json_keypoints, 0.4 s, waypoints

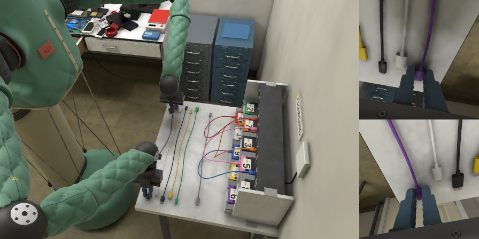R 570 -302 22, 1 -31 -95, 100 3 0, 11. L 558 183 23, 0 31 -95, -100 -1 0, 15. Base. Camera 842 -772 1080, -17 63 -76, 97 23 -3
{"right": {"points": [568.8, -265.6, 136.2, 554.5, -302.9, 22.0, 585.2, -301.9, 22.0]}, "left": {"points": [558.4, 145.1, 136.5, 540.5, 182.4, 22.5, 575.2, 182.8, 22.5]}, "base": [0.0, 0.0, 0.000]}

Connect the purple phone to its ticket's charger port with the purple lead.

{"right": {"points": [591.7, -250.9, 245.4, 598.5, -288.8, 131.3, 616.5, -280.1, 131.2]}, "left": {"points": [578.4, 100.2, 239.6, 583.1, 138.9, 125.6, 601.7, 131.3, 125.6]}, "base": [0.1, 0.0, 0.000]}
